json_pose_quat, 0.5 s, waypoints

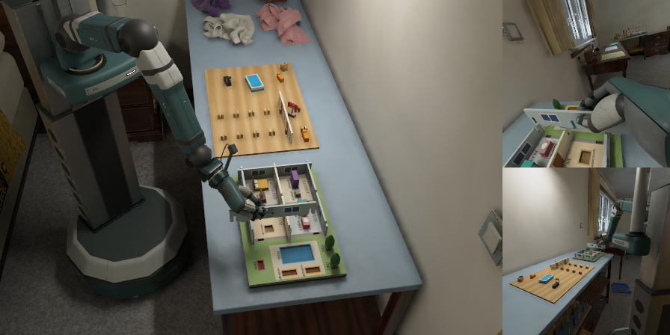R 773 99 148, 57 61 -56, 74 -67 3, 1, tips 15 39 124, 23 54 126, 7 54 125. Base. Camera 1364 -522 1214, -50 48 -72, 69 72 0
{"arm": {"position": [0.773, 0.099, 0.148], "rotation": [0.180, -0.804, -0.362, -0.435], "gripper": 0.001, "thumb": [0.015, 0.039, 0.124], "index": [0.023, 0.054, 0.126], "middle": [0.007, 0.054, 0.125]}, "base": [0.000, 0.000, 0.000]}

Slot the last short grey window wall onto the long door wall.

{"arm": {"position": [0.815, 0.132, 0.123], "rotation": [0.191, -0.798, -0.370, -0.435], "gripper": 0.000, "thumb": [0.016, 0.055, 0.117], "index": [0.021, 0.044, 0.121], "middle": [0.006, 0.047, 0.121]}}
